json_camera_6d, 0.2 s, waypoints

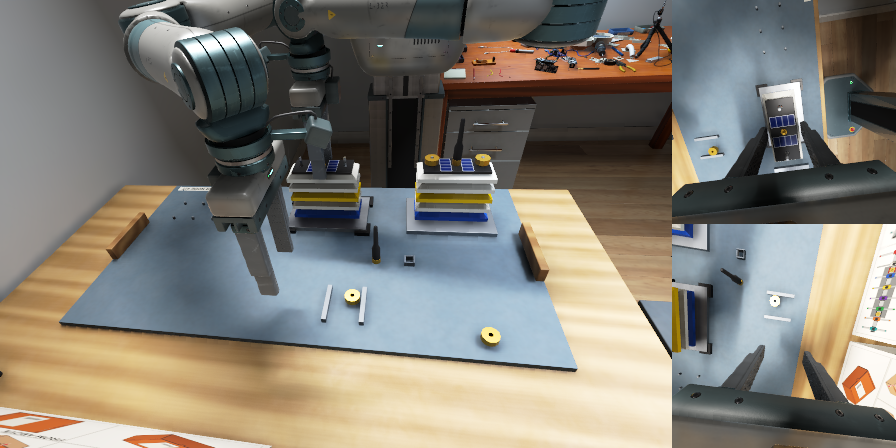R -84 57 492, 9 76 64, -15 65 -75, 70. L -26 -119 677, 9 76 65, 15 -65 74, 60. Base. Camera 1344, -9 -76 -64
{"right": {"position": [-0.084, 0.057, 0.492], "rotation": [0.985, 0.028, -0.171, -0.147, 0.649, -0.746], "gripper": 0.070}, "left": {"position": [-0.026, -0.119, 0.677], "rotation": [-0.985, -0.030, 0.168, 0.147, -0.653, 0.743], "gripper": 0.060}, "base": [0.000, 0.000, 0.000]}

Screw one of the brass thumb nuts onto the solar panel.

{"right": {"position": [-0.084, 0.057, 0.492], "rotation": [0.985, 0.028, -0.170, -0.148, 0.648, -0.747], "gripper": 0.070}, "left": {"position": [-0.027, -0.135, 0.661], "rotation": [-0.985, -0.029, 0.168, 0.147, -0.652, 0.744], "gripper": 0.060}, "base": [0.000, 0.000, 0.000]}
